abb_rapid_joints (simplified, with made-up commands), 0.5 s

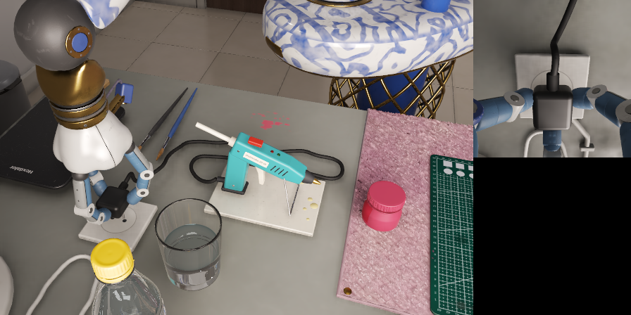R joints -25 67 2 46 -3 69 -79, 624 270 54, -4 -3 -100, -28 96 -2, 33, tips 0 -25 145, 22 14 146, -20 12 145. Torso joints 493. Camera 669 730 514, -34 -66 -67, -89 46 -1
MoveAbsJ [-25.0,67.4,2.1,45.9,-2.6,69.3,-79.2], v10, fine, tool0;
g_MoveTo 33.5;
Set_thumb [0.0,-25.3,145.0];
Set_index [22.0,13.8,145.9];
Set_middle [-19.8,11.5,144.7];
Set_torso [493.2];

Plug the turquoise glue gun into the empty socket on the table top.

MoveAbsJ [-25.0,69.6,2.2,45.3,-2.7,67.8,-79.2], v40, fine, tool0;
g_MoveTo 18.6;
Set_thumb [0.0,7.3,125.3];
Set_index [-16.0,-13.2,111.9];
Set_middle [17.2,-8.5,116.7];
